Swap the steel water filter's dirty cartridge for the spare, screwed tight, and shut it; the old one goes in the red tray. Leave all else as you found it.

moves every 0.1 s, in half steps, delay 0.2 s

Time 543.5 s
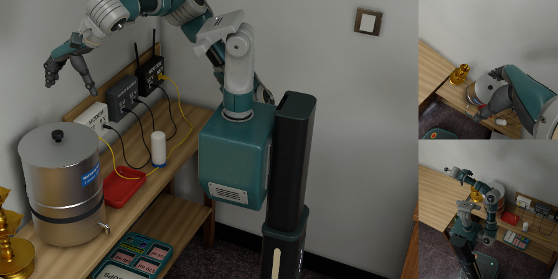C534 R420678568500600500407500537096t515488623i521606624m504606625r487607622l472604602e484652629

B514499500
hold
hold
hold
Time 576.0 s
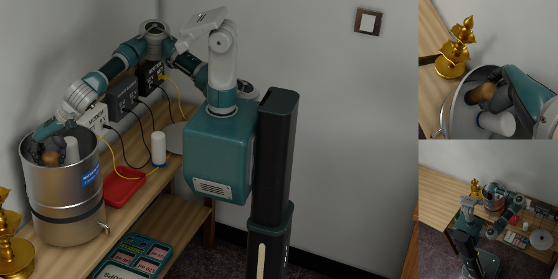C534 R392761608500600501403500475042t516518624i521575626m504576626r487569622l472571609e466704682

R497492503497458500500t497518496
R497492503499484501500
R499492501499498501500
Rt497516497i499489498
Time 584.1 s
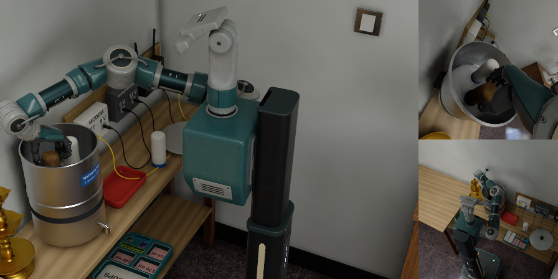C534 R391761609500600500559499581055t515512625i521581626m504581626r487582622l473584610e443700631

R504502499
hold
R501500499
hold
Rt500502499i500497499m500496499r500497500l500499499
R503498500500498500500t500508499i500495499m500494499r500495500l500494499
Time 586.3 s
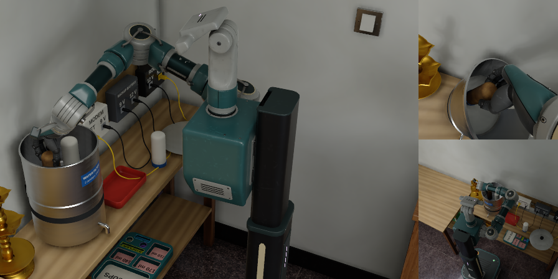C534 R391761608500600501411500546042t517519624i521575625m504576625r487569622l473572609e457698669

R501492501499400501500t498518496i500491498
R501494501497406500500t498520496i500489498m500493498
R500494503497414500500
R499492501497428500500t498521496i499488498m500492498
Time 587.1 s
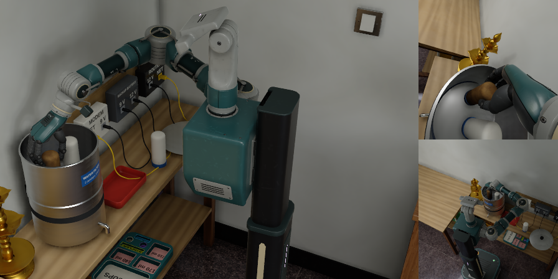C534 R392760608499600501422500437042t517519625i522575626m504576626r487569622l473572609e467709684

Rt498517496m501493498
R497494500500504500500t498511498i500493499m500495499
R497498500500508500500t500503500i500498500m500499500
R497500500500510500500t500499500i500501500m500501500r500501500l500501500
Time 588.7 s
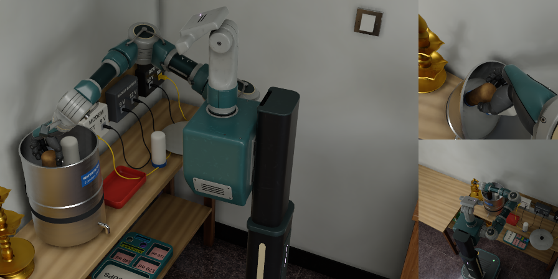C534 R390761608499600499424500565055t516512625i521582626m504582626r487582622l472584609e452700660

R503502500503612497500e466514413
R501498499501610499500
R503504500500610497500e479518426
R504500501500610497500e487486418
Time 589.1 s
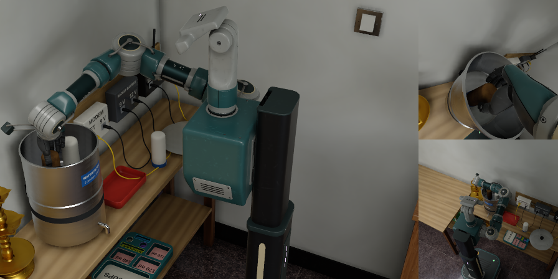C534 R390761609499600501494499600055t515512624i521582626m504582626r487582622l472584609e445703643

R503496500500586500500e496478435
R503496497501544501500
hold
hold
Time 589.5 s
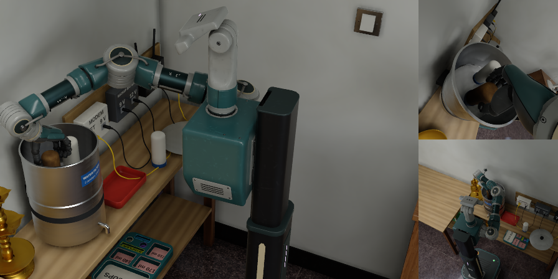C534 R390761609500600500558500581055t515512624i521582626m504582626r487582622l472584609e443700631

hold
R503500500500496500500t500505500i500495499m500494499r500495500l500496500
R501500501500494500500i500490499
R501500501500494500500t500505501i500495500m500494500r500495500l500496500
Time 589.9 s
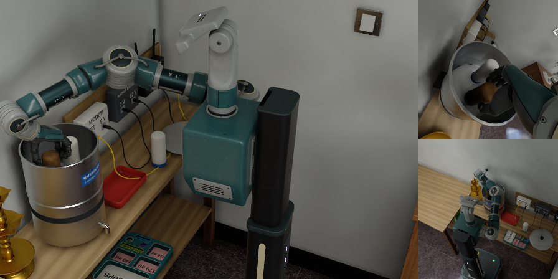C534 R391761609500600501559499581055t515512624i521582626m504582626r487582622l472584609e443700631

R503500500500492500500t500504500i500496500m500500501r500495500l500496500e500508508
R501498499500484500500t500505500m500499500r500494500l500494500e500512514
R501500499500470500500t501519496i500490498m500495498e500510520
R503498497500440500500t502531491i500484496m500491497e505508540
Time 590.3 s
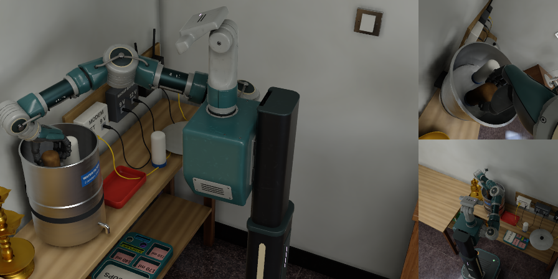C534 R391761609500600501554499584045t515516625i521575625m504577626r487575622l472578609e443701633

R503494497499412501500t502534490i500482496m501490497e507514562
R503492497499396501500t502534489i499480495m501488497r500499500l500498500e516506574
R503492497499392501500r500498500l500497500e524490577
R504492499499392501500t500531491i499481496
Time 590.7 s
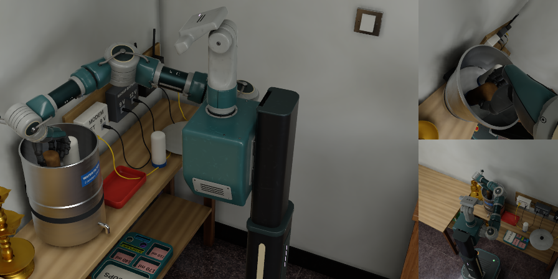C534 R390761609500600500509500600041t517519624i522574625m504576625r487571622l472574609e445702644

R503492500499392501500t499528493i499483497m501490498
R503492500499390501500t499524494i499486497m501491498
R503492500500390503500t498520496i499489498m500494499
R504492501499392501500t498515497i500491498m500495499
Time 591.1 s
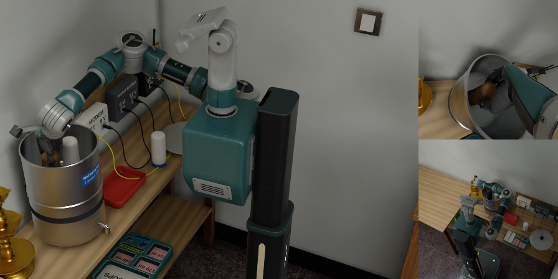C534 R391761608500600500444500583041t517519624i521574625m504576625r487570622l472571609e450700656

R504492501499392501500t497513498i500493499m500496499
R504492501499394501500t497511498i500494499
R504492504499396501500t497513498i499493499
R501494504499404501500t497516497i499491499m501495499
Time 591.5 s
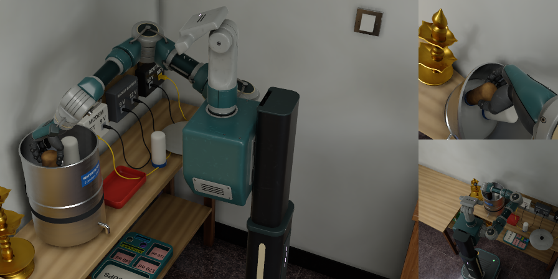C534 R391760608500600500400500510043t517517625i521574626m504576626r487569622l472571609e462702677

R501494504499412501500t497518496i499489498m501493498
R499494504499430501500
R499494501499460501500t499517496
R500498497499486501500
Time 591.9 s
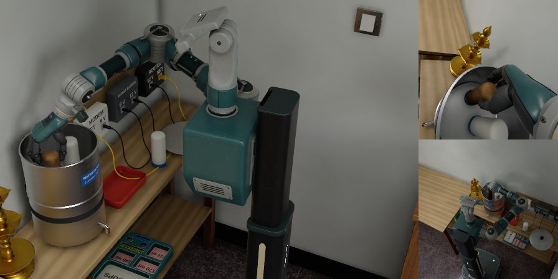C534 R392760609500600500416500446042t514518624i521575626m504577626r487570622l472571609e467709684

Rt501519496
Rt502521496i499488498m500492498
R503488497t502522495i499488497
R501468499
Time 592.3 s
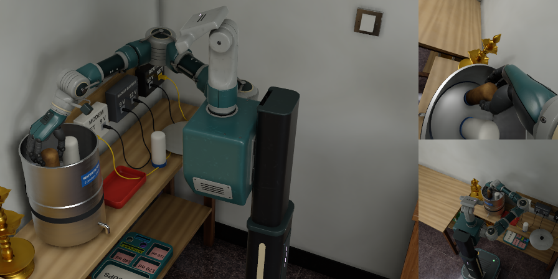C534 R392760609499600500422499437042t514518624i521574626m504577626r487570622l472571609e467710684

R500440497t502521496
R500412497m500491498
R500394497t503523495i500487498e503450489
R501386499
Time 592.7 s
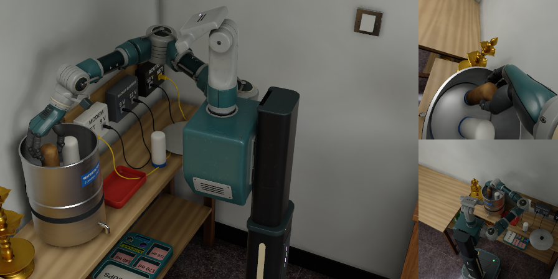C534 R392752609499600499422499437042t514518624i521574625m504577626r487570622l472571609e468706684

R507388504501504499500
R518394519501512499500t501520496m501492498
R530410537500522500500t501519496i499488498
R547434557500530500500t501518496i499489498
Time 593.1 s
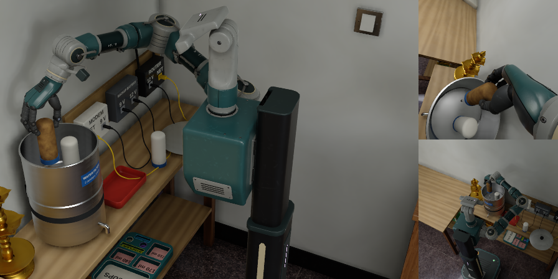C534 R393729610500600500421500439042t515519624i522574626m504577626r487570622l472571609e470695682

R557462570500536500500t501517497e571474542
R558484575500538500500m500493498e577484545
R557496573501540499500i499490498e577492542
R557500570501540499500
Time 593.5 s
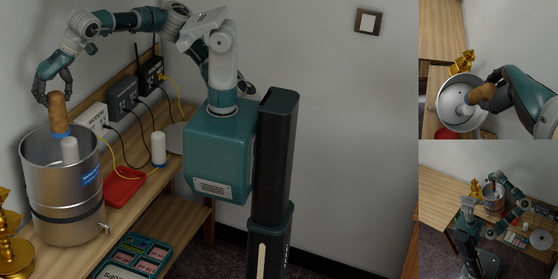C534 R402717623499600499409499458042t515518624i522574626m504577626r487570622l472571609e484689690

R557500570501538499500
R558506572501538499500
R558520572501538499500
R555540569500536500500
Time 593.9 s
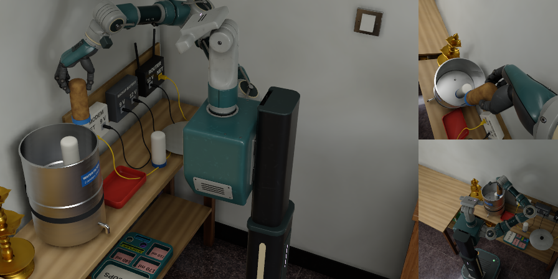C534 R414718638500600499401499485042t515518624i521574626m504576626r487570622l472571609e500690698

R547564557500532500500e566536528
R535588542501524499500e549538522
R524600524501514499500e534542518
R515606513501508499500
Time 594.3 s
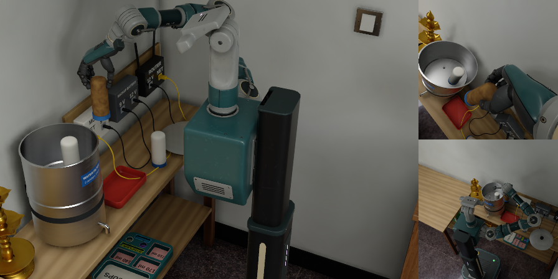C534 R425728652499600499401499510042t515518624i521574626m504576626r487570622l472571609e513697704

R511608509503506500500
R510608507501506501500
R511608506500506500500
R511610506e506540506
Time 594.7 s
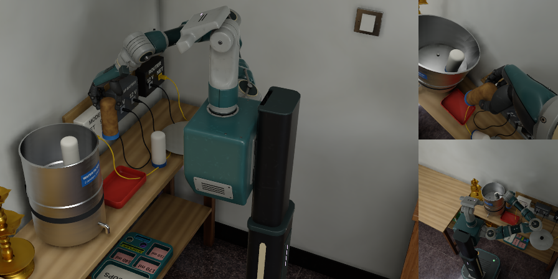C534 R428751656499600500401499517042t515518624i521574626m504576626r487570622l472571609e516707706

R510608507500504500500e504536504
R508602506500504500500
R507590504501504501500
R506568503
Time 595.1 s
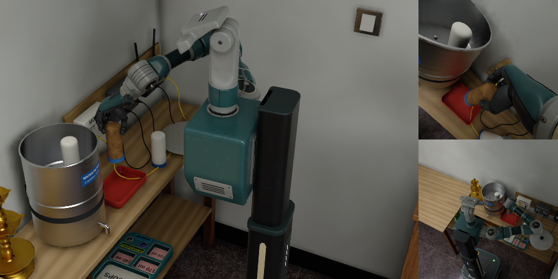C534 R429774658500600500402500520042t515518624i521574626m504576626r487570622l472571609e516715707

R504544499
hold
hold
R500496497t502518496
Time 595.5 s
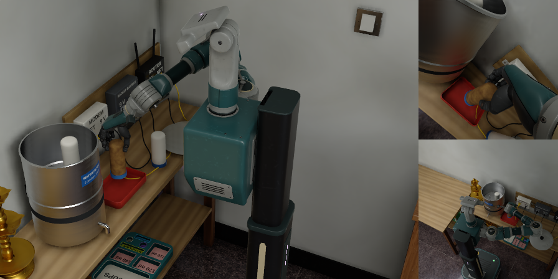C534 R430787659499600500402499521042t515518624i521574626m504576626r487570622l472571609e515719708

hold
hold
Rt501519496i499488497
R500496497m501492498
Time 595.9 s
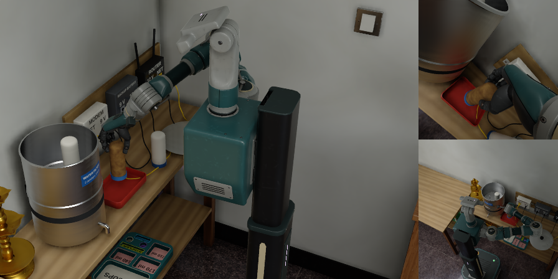C534 R430787659499600500402499521042t516518624i521574626m504576626r487570622l472571609e515719708

R499496496t501520496
Rt501522495i499487497
Ri499486497
Rt501523495m500491498
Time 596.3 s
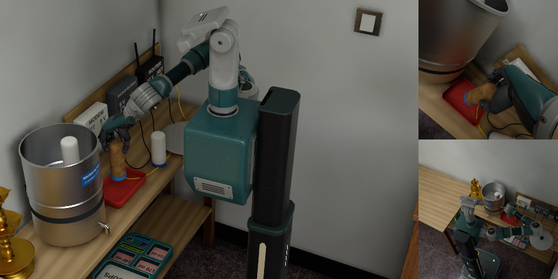C534 R430787659499600500402499521042t516518624i521574625m504576626r487570622l472571609e515719707

R501500499
R503518500
R503540503
R504556504
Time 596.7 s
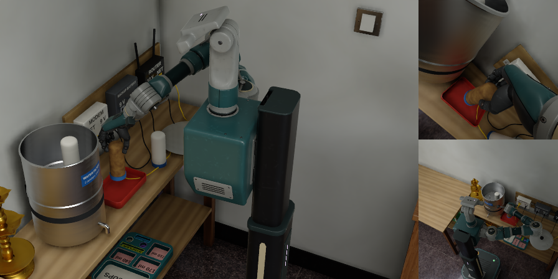C534 R430788659499600500402499521042t516519624i521574625m504576626r487570622l472571609e515720708

R504558504t501521495i500487497
R504550501e494512500
R503536500e493508498
R500518497
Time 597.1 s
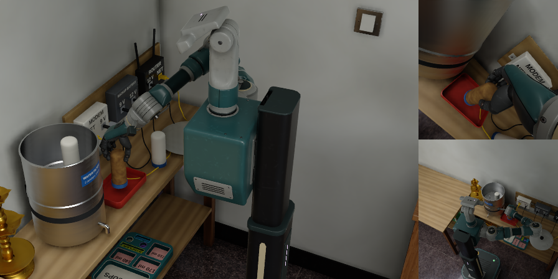C534 R430799660499600500402499521042t516518624i521574625m504576626r487570622l472571609e513724707

hold
Rt500522495
hold
R503502500t500519496i499489498m501493498
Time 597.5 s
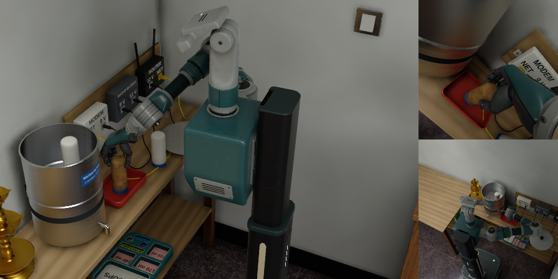C534 R430802660499600500402499521041t516519624i521574625m504576626r487570622l472571609e512725707

R503502500501504499500t500508499i499495499m500497499
R503500500501506499500t500499500i500501500m500501500
R501500499500506500500t500499500i500501500r500501500l500501500
R501500499500506500500t500499500i500501500m500502500r500503500l500503500
R501496499500506500500t500498500i500502500m500502500r500504500l500504500
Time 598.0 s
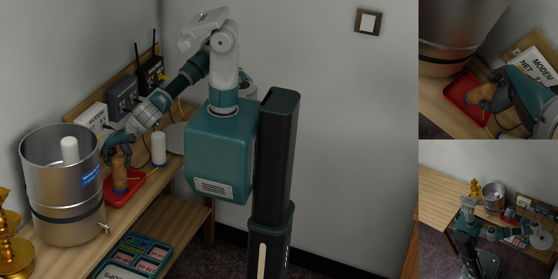C534 R430802660499600500403499524045t516516624i521576625m504577625r487570622l472571609e512725707

R501490499t500495500i500504500m500504500r500506500l500506500
R501476499t500490500i500511500m500509500r500513500l500515500
R501458499t499491500i500511500r500513500l500514500
R507442504i500507500r500510500
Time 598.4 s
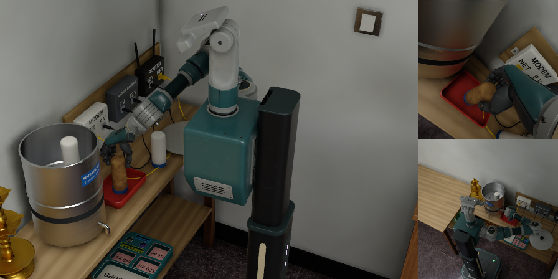C534 R430801660499600500404499527055t516511624i521581625m504582626r487578622l472581610e512724707

R515434516500504500500t499498500i500501500
R535452539500508500500
R551476562500512500500l500501500
R562496576501514499500
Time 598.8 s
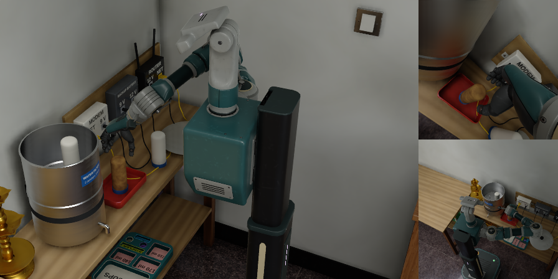C534 R434789664499600500404499530067t515506624i521587625m504587625r487587622l472589609e521721708

R564500578501514499500
R564502575500514500500
R564502575500516500500
R562502573501514499500
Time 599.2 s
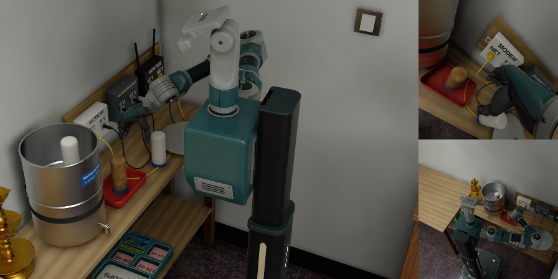C534 R445789679499600500407499538067t515506625i521587625m504587625r487587622l472590609e538722707

R555500569501512499500
R543500553500510500500
R530500537500508500500
R517500517e523508486
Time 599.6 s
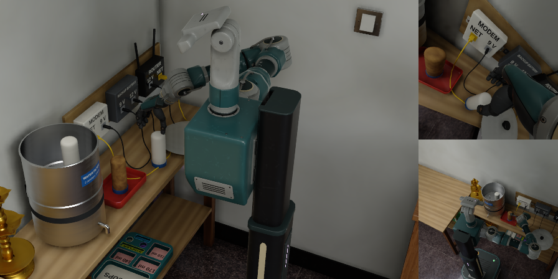C534 R457789694499600500412499547067t515506625i521587625m504587625r487587622l472590609e557724702

R507498504
hold
hold
R499518499
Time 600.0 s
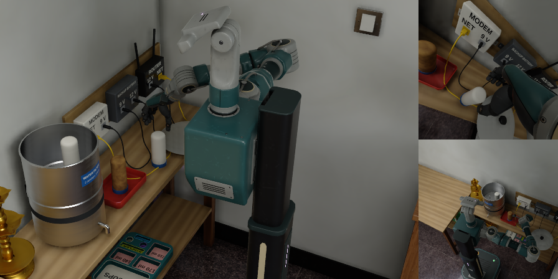C534 R460789698499600500413499549067t515506625i521587625m504587625r487587622l472590609e563725699

R499538499
R499552499
R499554499
R499548499
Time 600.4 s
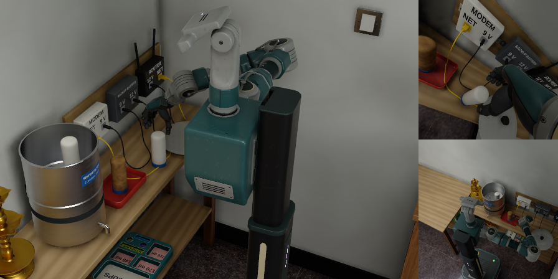C534 R460796698499600500413500549067t515506625i521587625m504587625r487587622l472590609e561725700

R500536497
R500520497
hold
hold
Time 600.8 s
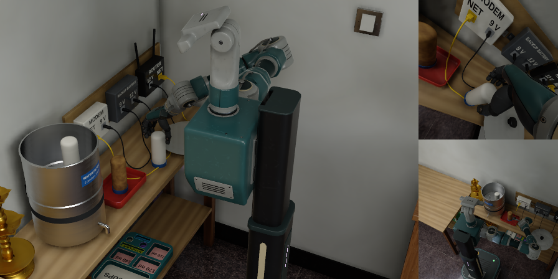C534 R460804698500600500413500549067t515506625i521587625m504587625r487587622l472590609e557724702

hold
Rt500505500i500494500m500494500r500495500l500495500
Rt500511500i500489500m500489500r500489500l500489500
Rt500511500i500488500m500488500r500488500l500489500
Rt500511500i500495500m500495500r500495500l500496500
Rt500503500i500495500m500495500r500495500l500495500
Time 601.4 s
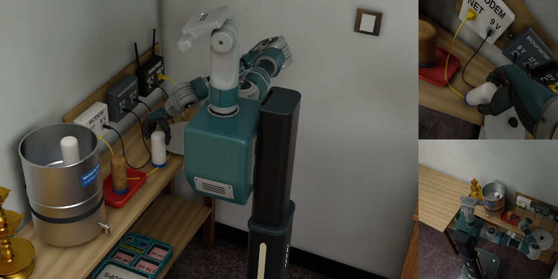C534 R460804698499600500413499549052t515513625i521579625m504580626r487580622l472581609e557724702

Rt501505499m500498499r500495500l500494500
Rt502518496i499489498m501494498
Rt503531491i499484496m501491497
R500486497t502533490i499482495m501490497
